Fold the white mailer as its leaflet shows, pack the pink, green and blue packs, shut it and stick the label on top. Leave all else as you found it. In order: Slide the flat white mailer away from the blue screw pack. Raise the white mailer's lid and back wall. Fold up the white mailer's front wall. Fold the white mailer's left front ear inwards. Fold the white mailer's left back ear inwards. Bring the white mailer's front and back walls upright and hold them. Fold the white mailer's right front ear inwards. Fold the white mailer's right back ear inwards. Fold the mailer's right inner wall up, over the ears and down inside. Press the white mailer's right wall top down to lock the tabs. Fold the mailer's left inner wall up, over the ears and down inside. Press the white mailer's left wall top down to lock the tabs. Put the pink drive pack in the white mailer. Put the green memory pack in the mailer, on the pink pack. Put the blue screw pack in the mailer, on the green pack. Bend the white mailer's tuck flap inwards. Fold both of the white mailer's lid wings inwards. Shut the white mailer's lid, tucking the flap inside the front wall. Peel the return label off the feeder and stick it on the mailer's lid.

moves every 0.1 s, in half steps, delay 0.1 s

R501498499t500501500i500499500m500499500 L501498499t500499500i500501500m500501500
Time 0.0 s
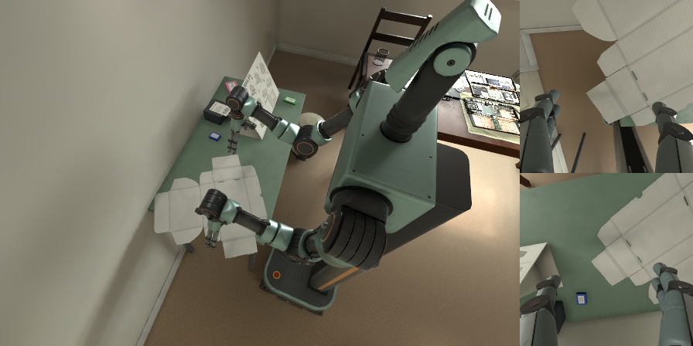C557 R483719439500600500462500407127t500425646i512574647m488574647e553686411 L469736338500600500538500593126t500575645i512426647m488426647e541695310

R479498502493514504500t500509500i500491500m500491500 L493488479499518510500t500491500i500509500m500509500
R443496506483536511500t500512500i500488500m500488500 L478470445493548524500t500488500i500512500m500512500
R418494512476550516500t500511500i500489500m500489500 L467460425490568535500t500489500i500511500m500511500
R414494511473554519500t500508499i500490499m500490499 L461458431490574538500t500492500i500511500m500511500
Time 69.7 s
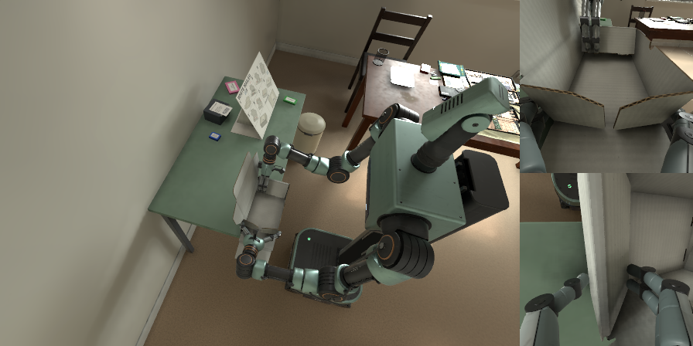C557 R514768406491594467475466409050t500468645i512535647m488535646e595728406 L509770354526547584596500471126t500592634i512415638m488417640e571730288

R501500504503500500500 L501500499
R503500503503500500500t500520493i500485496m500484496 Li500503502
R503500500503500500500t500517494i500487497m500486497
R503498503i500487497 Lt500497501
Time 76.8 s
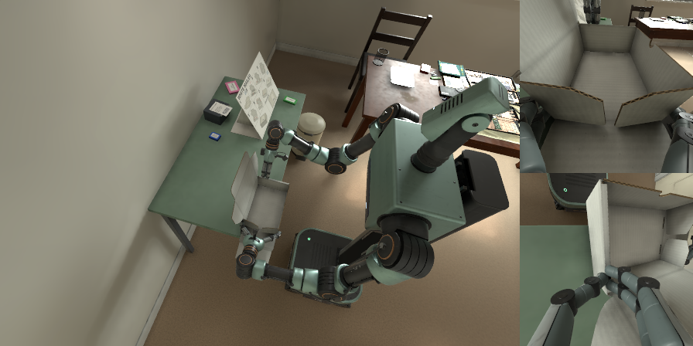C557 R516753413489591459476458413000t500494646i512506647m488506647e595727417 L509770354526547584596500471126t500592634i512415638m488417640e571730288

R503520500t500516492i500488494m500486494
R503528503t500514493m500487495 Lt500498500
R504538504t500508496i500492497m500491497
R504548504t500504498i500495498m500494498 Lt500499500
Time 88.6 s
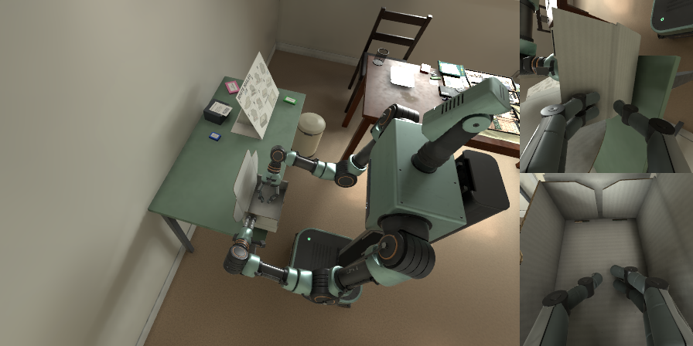C557 R516769387482578441403497526013t500486646i512514646m488517648e604730402 L499750348521561576484579441019t500519645i512483646m488483646e563726285

Rm500493499 Lm500500501
hold
Rm500492499
Rm500491498 L501500510t500509500i500491500m500489500
L500502523504498499500t500517500i500482500m500479500
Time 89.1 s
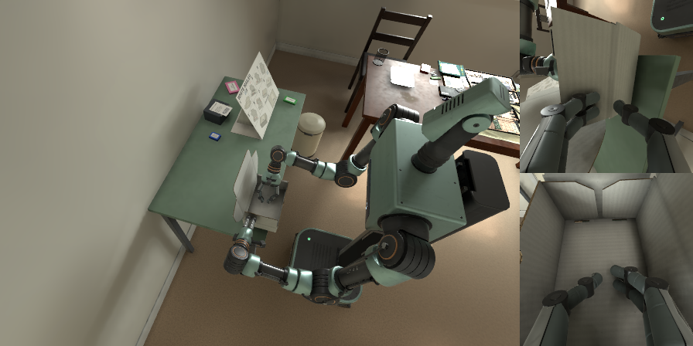C557 R516769387482578441404497526013t500486646i512514646m488517648e604730402 L499750348521561576484579441019t500519645i512483646m488483647e563726285

Rm500490498 L500504531508498497500t500517500i500482500m500475499
Rm500491498 L503506528510500499500m500477499
L506506523t500505500i500492500m500483499
Rm500491498 L507508518494500503500i500494500m500489499
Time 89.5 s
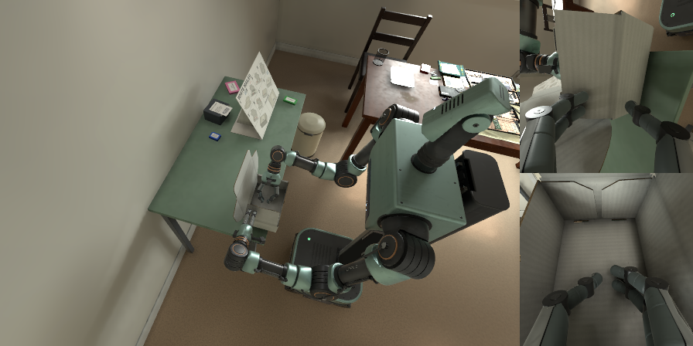C557 R516769387482578441403497526012t500486646i512514646m488515647e604730402 L499751354521556580486583445056t500536645i512466646m488459646e563727289

Rm500491498 L509506520483500503500m500497500
L507504521475500506500i500495501m500507501
Rm500491499 L506502520469500509500m500510501
Rm500494500 L506504520463500509500i500497501m500509501
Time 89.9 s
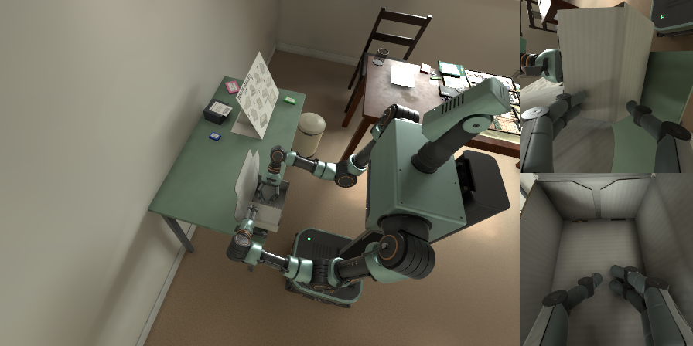C557 R517770387482579441403498526010t500486646i512514646m488511645e604730402 L500753357519567572483574435061t500537646i512463646m488456646e564727295

Rm500495500 L506506517463498509500
Rm500496500 L506508514468498510500
Rm500497500 L503512511472500509500i500499500
L504516510476500504500i500501500m500501500
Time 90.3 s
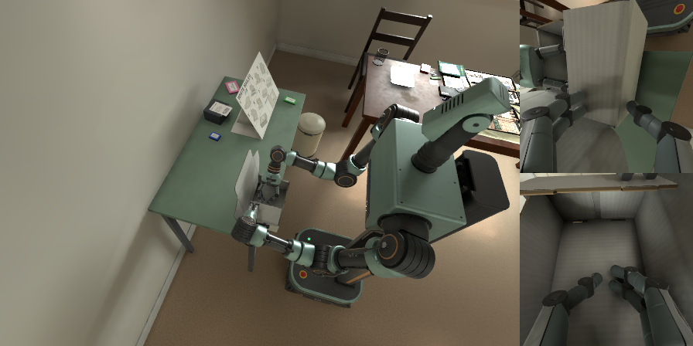C557 R517769387482578441403498526009t500486646i512514646m488510646e604730403 L500754360513583554479556420058t500537646i512461647m488463646e566727307

Rm500498500 L504520510483500503500i500503500
L504524507489500503500
Rm500499500 L503528503493500501500
L503532503496500501500
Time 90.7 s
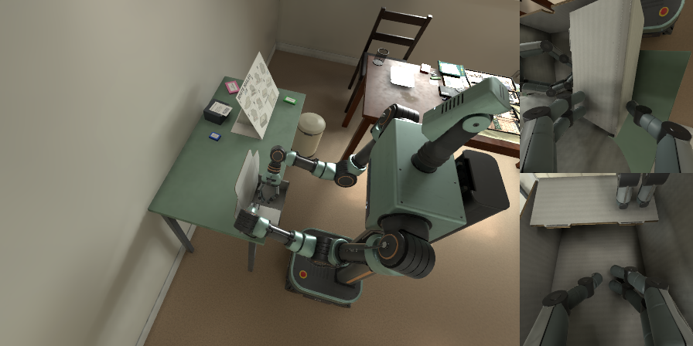C557 R517769387482578440403498526010t500486646i512514646m488511646e604730403 L501759362511589545478546414057t500537646i512463647m488464646e568726314

Rm500500501 L503534503
L501532501m500501501
Rm500500502 L500526500
Rm500501502
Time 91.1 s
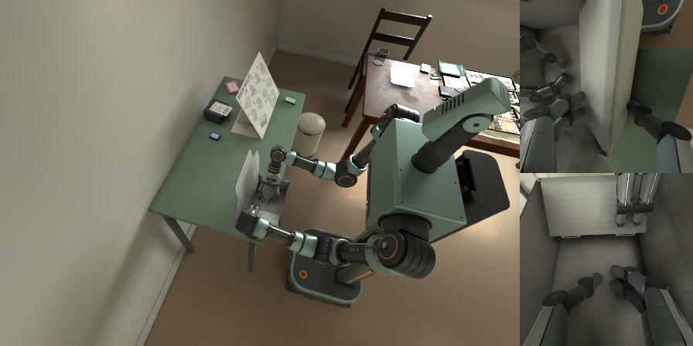C557 R517769387482578440403498526010t500486646i512514646m488511646e604730403 L501766362511589544477545414058t500537646i512463647m488463647e570727315

Li500502499
hold
Rm500502502 Lm500502500
L503502497497500500500t500491499i500507500m500508499
L507502496t500481496i500514498m500515497
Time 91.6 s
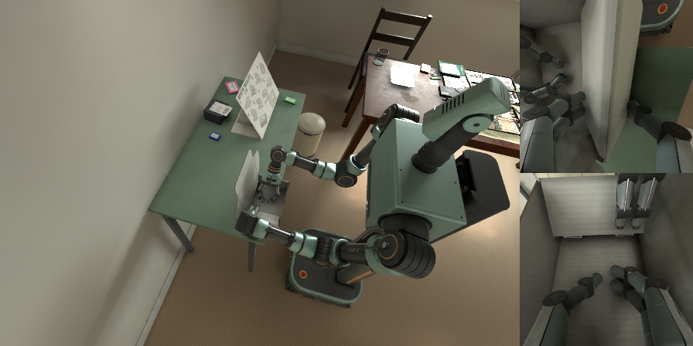C557 R517769387482578440403498526010t500486646i512514646m488512646e604730403 L501767362511589544477545414057t500537646i512463646m488463647e570727315

Rm500503502 L506502494t500474492i500520496m500521495
L504502496499500501500t500477493m500517496
Rm500505503 L501498499499500501500t500475492i500516496m500516496
L500494500499500501500t500477493i500512498m500512498
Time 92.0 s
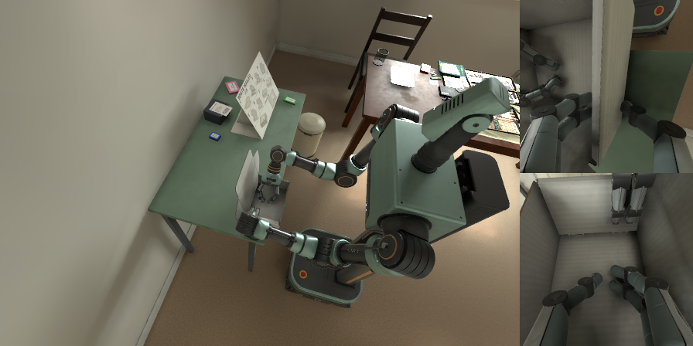C557 R517770387483579441403498526009t500486646i512514646m488510645e604730403 L502768360511590542477543413031t500526643i512477644m488478644e571727314

Rm500507504 L499492501499500501500t500478492i500510498m500510498
L499492501499500501500t500479492i500511498m500511498
Rm500508504 L499494501499500501500t500479492i500513497m500512497
L499496499496500501500t500479492m500513496
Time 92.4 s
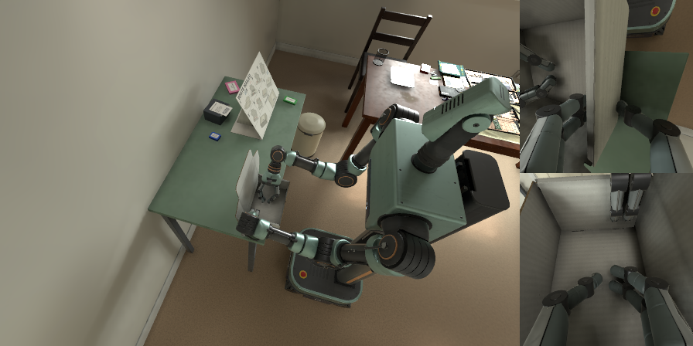C557 R517770387483579441403498526010t500486646i512514646m488510645e604730403 L502768359511591540477541412023t500521643i512481644m488481645e571727314

Rm500509504 L499498496t500479492i500514496m500514496
L497498494503500500500t500479491i500515495m500515495
L496500493506500500500t500479491
Rm500509505 L497500492506500500500
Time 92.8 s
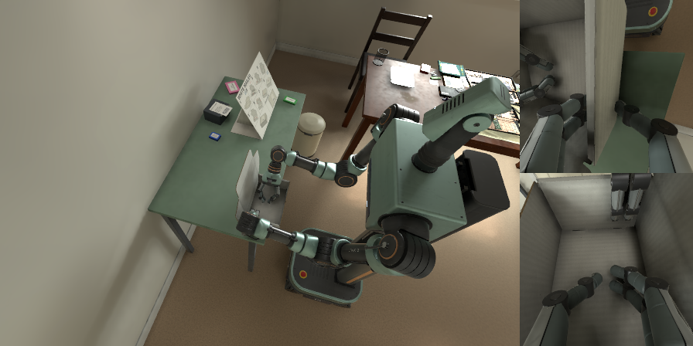C557 R517769387483578440403499526010t500486646i512514646m488511646e604730402 L501768359510591539477540412021t500519644i512481645m488481645e571727314

Rm500510505 L496502490507500499500i500517494m500516494
L496502487506500497500
L496502487504500499500
Rm500511504 L496502487504500499500t500483492i500519493m500519493
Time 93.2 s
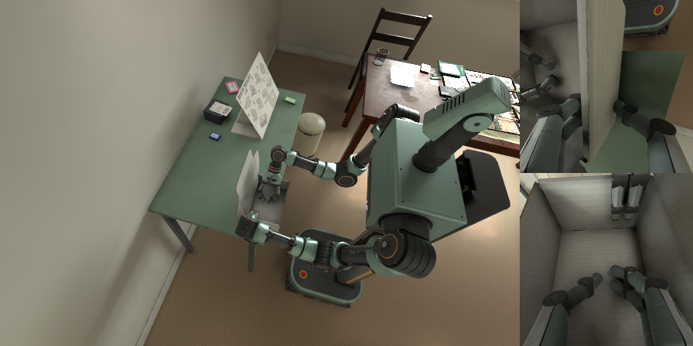C557 R517769387483578440403499526010t500486646i512514646m488512646e604730403 L501768358512589544477545414020t500517643i512479646m488479646e570728311

L497502489506500500500
L496502490506500500500
Rm500512504 L496502490504500499500
L496500490506500497500
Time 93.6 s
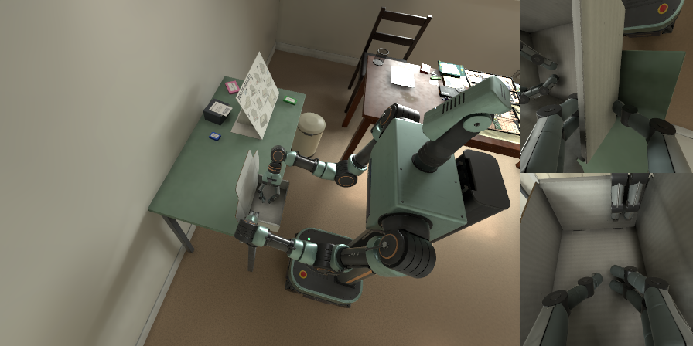C557 R517769387483578440403499526010t500486646i512514646m488512646e604730402 L501769357512587547477549416021t500516643i512479646m488479646e570728308

hold
Lt500484493i500521491
Rm500512505 L497500492
Rm500513505
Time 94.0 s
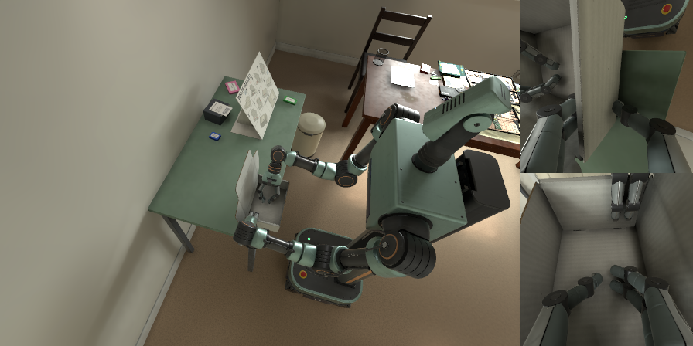C557 R517769387483578440403499526010t500486646i512514646m488512646e604730402 L501769357514586550478551417021t500516643i512478647m488479646e569728307

hold
hold
L497500494496500501500t500492497i500511496m500511496
Rm500513504 L497498497492500503500t500501500i500501500m500501500
Rm500514504 L497498500489500503500i500499500m500499500
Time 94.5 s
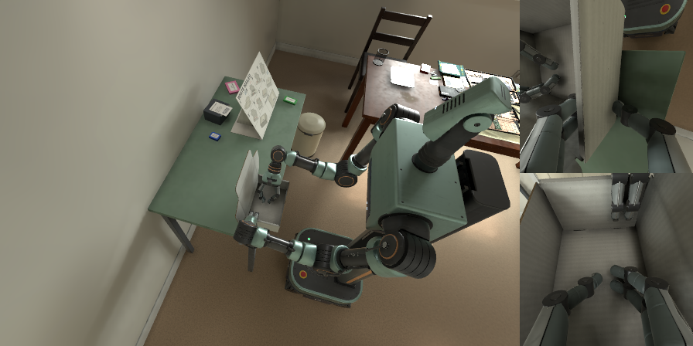C557 R517769387483578440403499526011t500486646i512514646m488512646e604730402 L501769357513587548478550416021t500516643i512478647m488478647e569728308

L497498503487498504500t500501500
L499500504487500504500
Rm500514505 L500500506489500503500
L499498504493500501500
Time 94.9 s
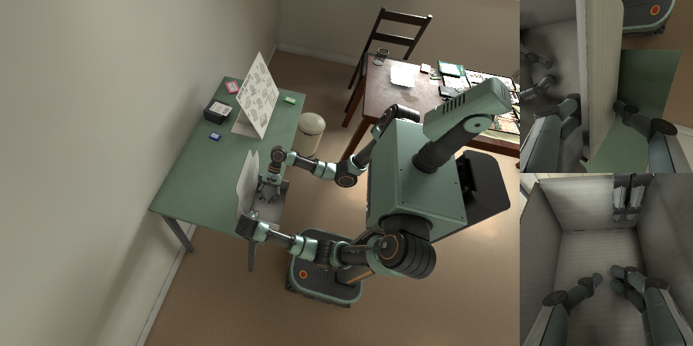C557 R517769387483578440403499526011t500486646i512514646m488513646e604730402 L501769358510591540476541412025t500518643i512476647m488476647e570727312

hold
L500500500
Rm500515505 Lt500498499
Lt500500501i500504499m500504499
Lt500492498i500511497m500511497
Lt500483493i500517494m500517494
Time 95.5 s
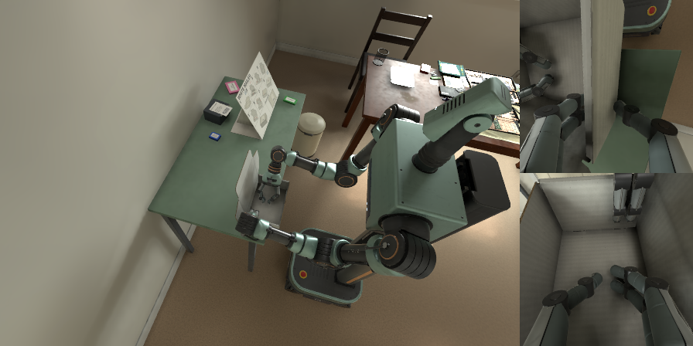C557 R517769387483578440403499526011t500486646i512514646m488513646e604730402 L501768358510592538476539411025t500518644i512476647m488476647e570727314

Lt500480491i500517494m500517494
Rm500515506 Lt500479491i500518494m500518494
L499500499501500499500t500480491
Rm500516506 L499502496504500499500
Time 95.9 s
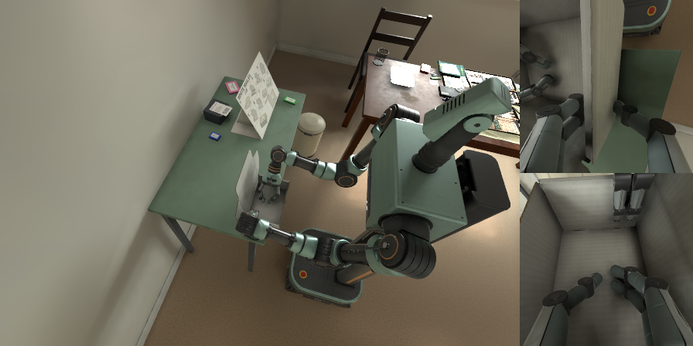C557 R517769387483578440403499526011t500486646i512514646m488513646e604730402 L501768358510592538476539411020t500516643i512479646m488480646e570727314

L499502493506500500500
Rm500516505 L497502492506500500500
L497502492506500497500
L499502493506500497500
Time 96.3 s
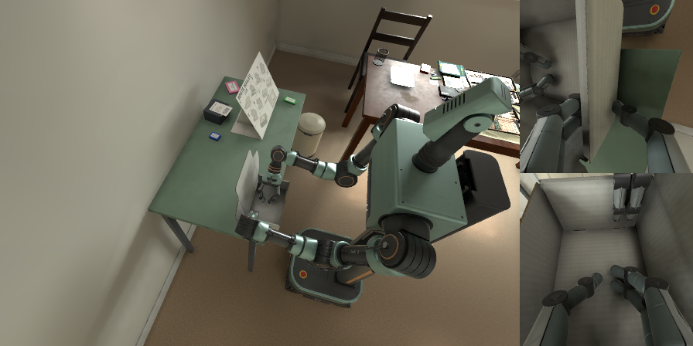C557 R518769387483578440403499526011t500486646i512514646m488513647e604730403 L501769357510591541476542413020t500515643i512478647m488479647e570727312

L499502493504500499500
L499502493504500499500
L497502494504500499500t500483492i500520492m500520492
Rm500517505 L497500494504500499500
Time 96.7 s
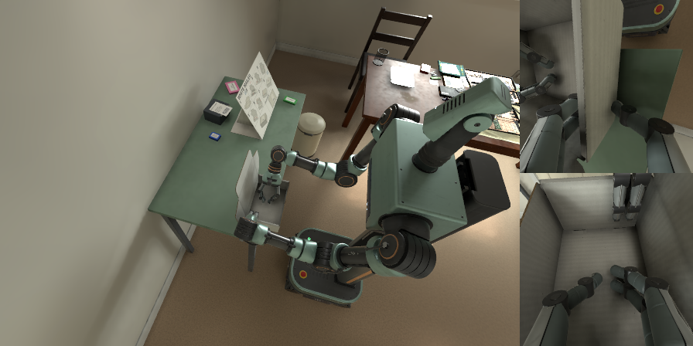C557 R518769387483578440403499526011t500486646i512514646m488513647e604730403 L501769357512589544477546414020t500514643i512478647m488478647e569728310

L499500493504500499500
L499500493507500499500
L499500493507498499500
Rm500517504
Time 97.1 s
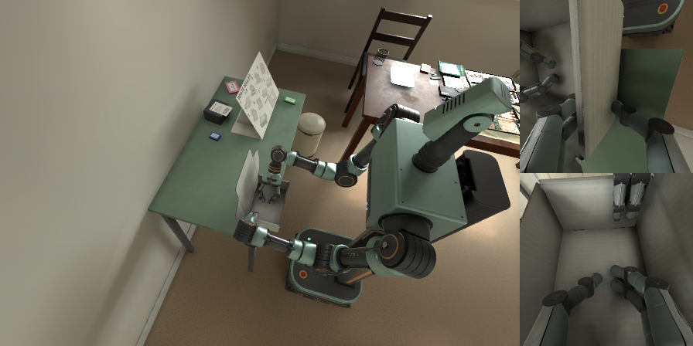C557 R518769387483578440403499526011t500486646i512514646m488513647e604730402 L500769357513587548477549416019t500514643i512478647m488478647e569728308

L497500494504500499500
hold
Rm500517505
L499498496500500500500
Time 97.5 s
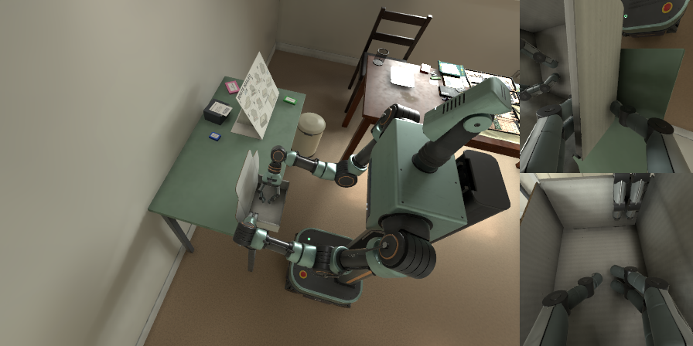C557 R518769387483578440403499526011t500486646i512514646m488513646e604730402 L500769357513586550478552417018t500513642i512478647m488479647e569728307

hold
hold
hold
R506506511506498497500
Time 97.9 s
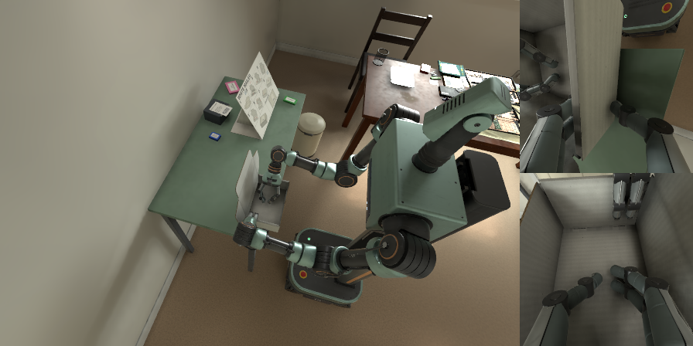C557 R518769387483578440403499526011t500486646i512514646m488513646e604730402 L500769357513586550478552417017t500513642i512479646m488479646e569728307

R504500518508496494500 L496498496
R486500514 L480498494
R468502504501500499500m500511503 L463498492
R452504498m500506502 L449498492
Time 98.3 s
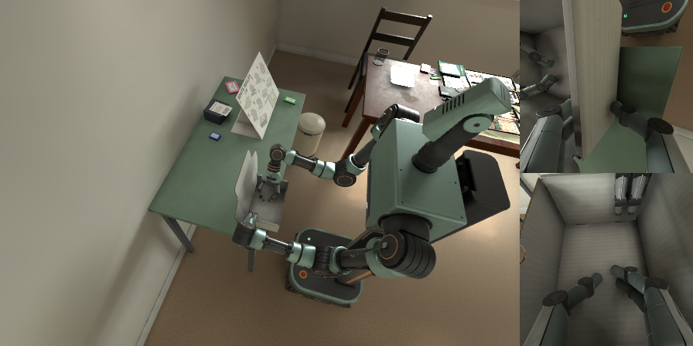C557 R517769389485580442403500524015t500486646i512514646m488522649e602730403 L499769357513586550478551417017t500513642i512479646m488479646e567728306

R445504496m500504501 L442498491
R441504495m500502501 L439498491
R442504496503500497500m500501500 L442498491
R450504496m500501500 L448498490
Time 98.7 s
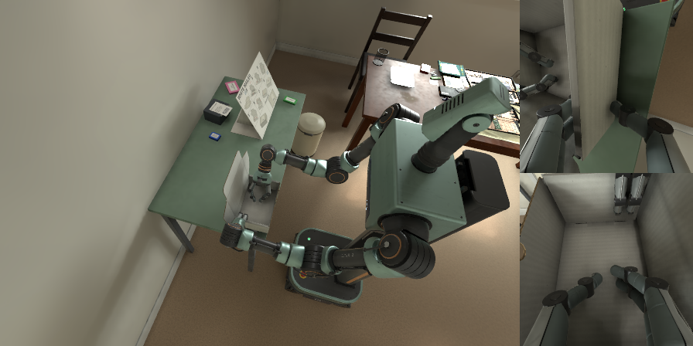C557 R505769388485580442403500524014t500486646i512514646m488520649e592726405 L487769355513586550478552417017t500513642i512479646m488479646e556723305

R462504499m500501500 L459498493
R479510502m500501500 L475498495
R494516503m500499500
R504516504 Lt500486493
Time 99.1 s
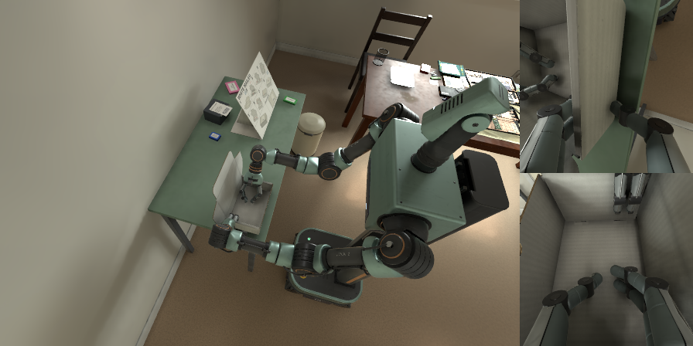C557 R496769387486581443403500524013t500486646i512514646m488517647e583721406 L479769354514586550478552417016t500513642i512480646m488479646e548717305

R507516504m500501501
Rm500501501
hold
Rm500501502 L500498497497498500500t500489495i500514495m500514495
L501498499489500503500t500496499i500505499m500505499
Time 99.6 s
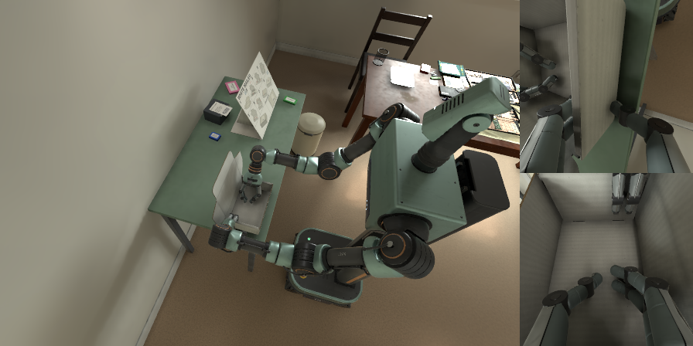C557 R496769387485580443403499524012t500486646i512514646m488514646e583721406 L479769354513586550478552417016t500513642i512480646m488480646e548717306

Rm500501502 L504500501480500506500t500501500i500499500m500499500
Rm500501502 L506500503476500507500t500501500i500499500m500499500
L509502506475500506500
Rm500501502 L510502507475500506500
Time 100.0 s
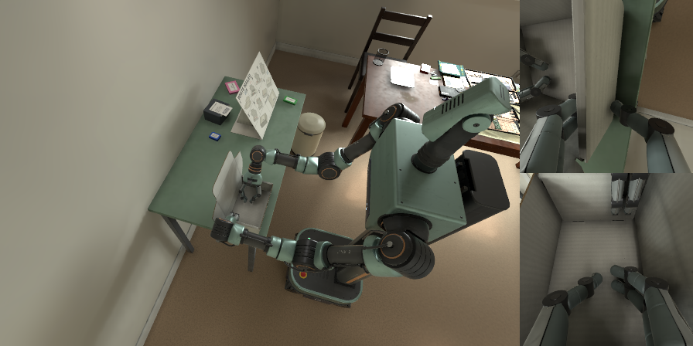C557 R495769387484581443403498524011t500486646i512514646m488514646e583721406 L479769354510591539476540412020t500514643i512478646m488478647e550718310

Rm500501502 L509500506475502506500
L506498506484502504500
L504498504493500501500
Lt500498499
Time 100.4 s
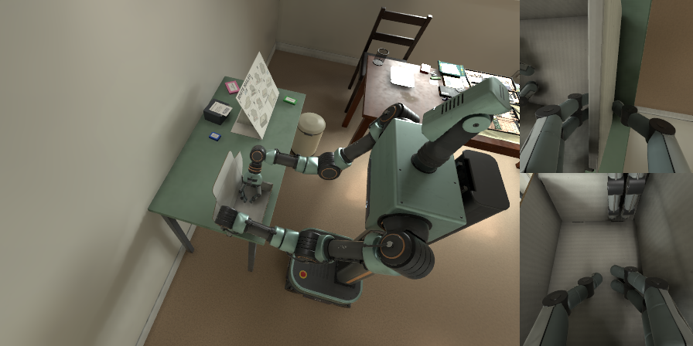C557 R495769387484581443403498524011t500486646i512514646m488513647e583721406 L480769355506597524474525407021t500516643i512478646m488478647e552717316

hold
Lt500501501i500503499m500503499
Lt500492498i500510497m500510497
Lt500483494i500516495m500516495
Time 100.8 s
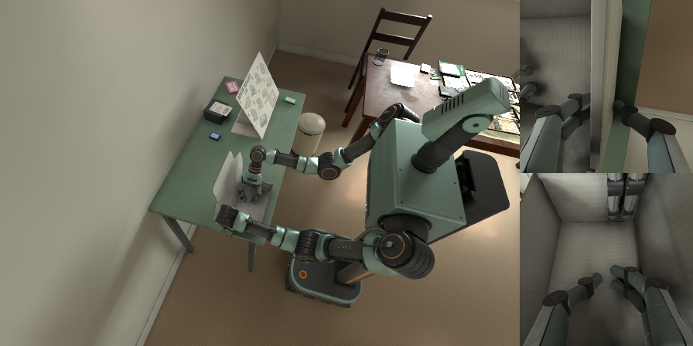C557 R495769387484581443403498524011t500486646i512514646m488513647e583721406 L480769355506597523474524406021t500517644i512478646m488478646e552717317

Lt500480490i500516494m500517494
Lt500480490i500516494m500517494
L500500500504500499500t500480490
L501498499508500497500m500515495
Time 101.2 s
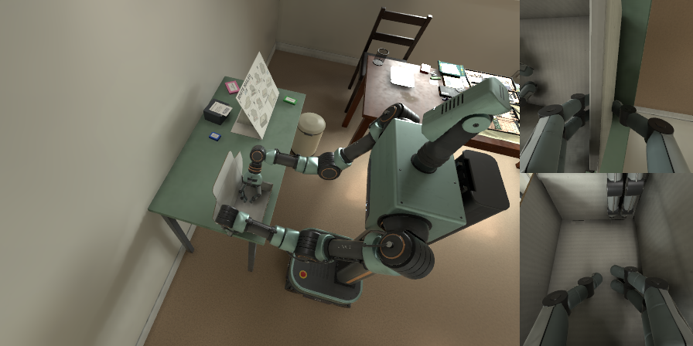C557 R495769387484581443403498524011t500486646i512514646m488513647e583721406 L480769355506597523474524406014t500514643i512483645m488483645e552717317

L501498499510500499500i500514496
L500498500510500499500
L499496499510500499500
L499496499508500497500
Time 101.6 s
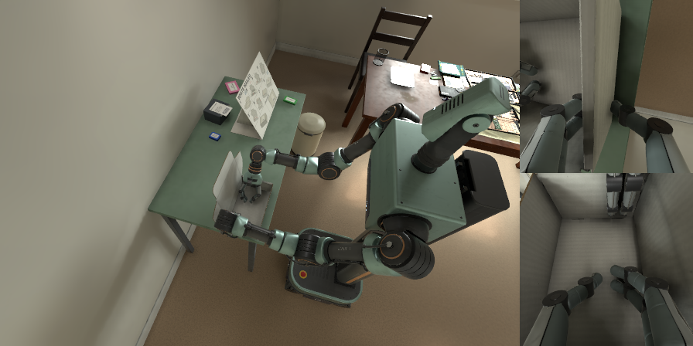C557 R495769387484581443403498524011t500486646i512514646m488513647e583721406 L480769354508595530475531408012t500513643i512484645m488484645e552718314

L499496499508500497500t500481491i500514495m500514495
L500496497510500499500
L500496497510500499500
L499496499510500499500t500481491i500514494m500515494
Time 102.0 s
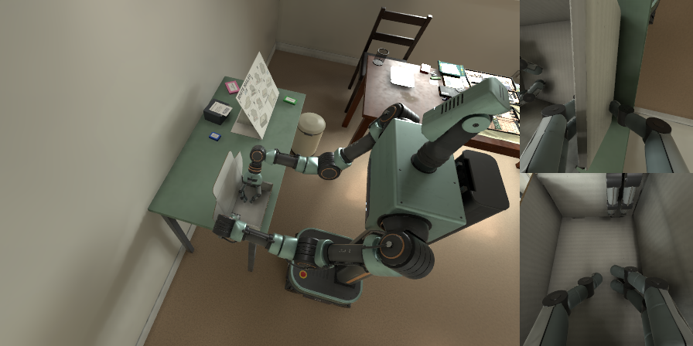C557 R495769387484581443403498524011t500486646i512514646m488513647e583721406 L480769354510593536475537411008t500511642i512485645m488485645e551718311

Rm500502501 L499496499510500499500
L500494500510500499500
L500494500508500497500t500482491i500513495m500513495
Rm500502502 L500494500508500497500
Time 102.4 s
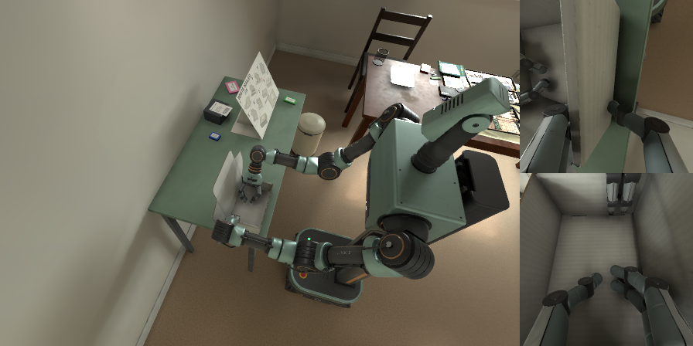C557 R495769387484581443403498524011t500486646i512514646m488513646e583721406 L480770354511590542476544413005t500509642i512487645m488487645e550719308

L500494500511500497500
L501494499510500499500i500514494m500514494
Rm500503502
L500494500503500500500
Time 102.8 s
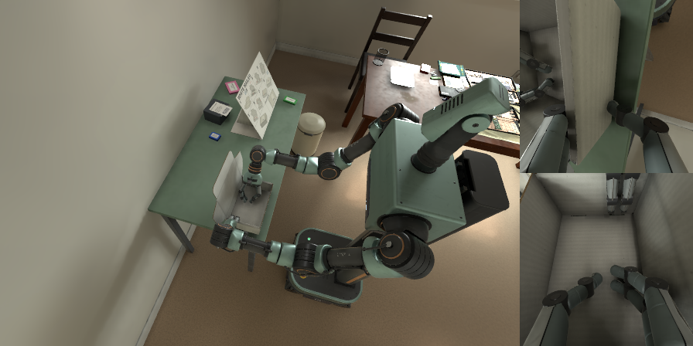C557 R495769387484581443403498524011t500486646i512514646m488513646e583721406 L480770353513587548477549416005t500509643i512487646m488486646e550719306

hold
hold
Rm500503503 L501496504480500506500t500487493i500511495m500511495
L503500508463500509500t500495498i500504499m500504499
L503500508473500507500t500501500i500499500m500499500
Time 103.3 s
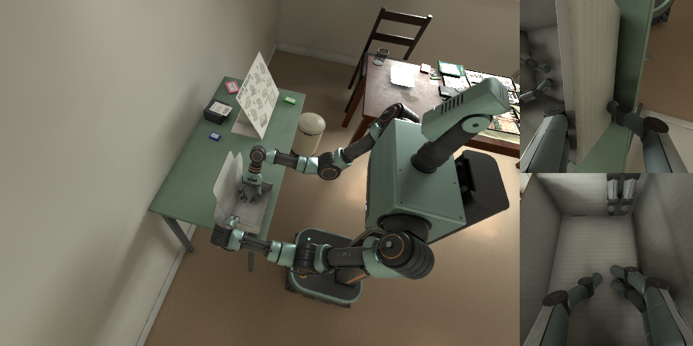C557 R495769387484581443403498524011t500486646i512514646m488513646e583721406 L480770353512590543476544414005t500508643i512487646m488486646e550718308

L501500504489500503500t500502500i500497500m500497500
R508516500 Lt500502500i500496500m500496500
Rm500502502 L503502500t500502500i500497500m500497500
hold
